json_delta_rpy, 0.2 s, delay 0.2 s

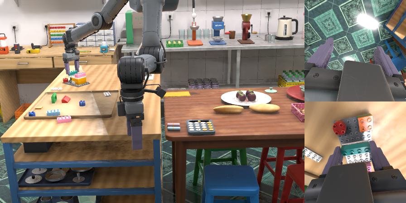R 393 -696 926, -1 0 -100, -79 -62 1, 63. L 203 737 1050, 0 0 -100, 0 -100 0, 94. Base. Camera 343 1828 1527, -17 -93 -31, -98 19 -3

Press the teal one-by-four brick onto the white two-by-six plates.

{"right": {"position": {"x": -1.5, "y": 2.3, "z": -8.1}, "grip": 0.56}}
